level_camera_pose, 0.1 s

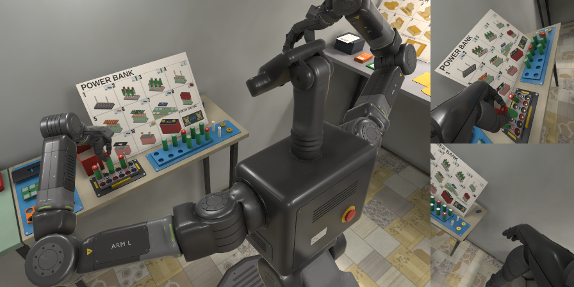R 262 421 878, 0 100 0, -56 0 83, 96, tips 15 -12 123, 21 106 124, 4 106 125, -13 107 122, -28 104 102. L -352 630 643, 0 100 0, -10 0 -99, 5, tips 15 -33 124, 16 -61 125, 7 -45 62, -10 -43 56, -22 -42 51. Base. Camera 761, -1 67 74, 100 2 0
R565605470500600500444500583096t500500500i500500500m500500500r500500500l500500500 L412657411500600500490500401005t500500500i500500500m500500500r500500500l500500500 B500500500

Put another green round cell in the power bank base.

L412666411500600500490500401000t501488496i502511496l501501501
